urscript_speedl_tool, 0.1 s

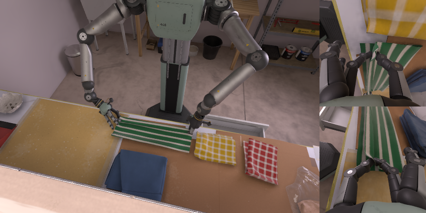R -262 1096 736, 76 52 -39, -18 -40 -90, 0, tips 0 -5 144, 23 78 145, 0 7 148, -23 87 141. L 195 1093 646, -22 98 -2, -21 -7 -98, 0, tips 0 10 146, 23 -78 145, 0 -7 148, -23 -78 145. Base. Camera 1979, 0 79 61, 100 -1 0

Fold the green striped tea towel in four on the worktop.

speedl(in_tool([0.016, -0.036, -0.006, 0.00, 0.00, 0.00]), a=5) # right
rq_move(254) # right
set_thumb([0.000, 0.000, 0.000]) # right
set_index([0.000, 0.000, 0.000]) # right
set_middle([0.000, 0.000, 0.000]) # right
set_ring([0.000, 0.000, 0.000]) # right
speedl(in_tool([-0.006, -0.022, 0.010, 0.00, 0.00, 0.00]), a=5) # left
rq_move(255) # left
set_thumb([0.000, 0.000, 0.000]) # left
set_index([0.000, 0.000, 0.000]) # left
set_middle([0.000, 0.000, 0.000]) # left
set_ring([0.000, 0.000, 0.000]) # left
set_base([0.000, 0.000, 0.00])
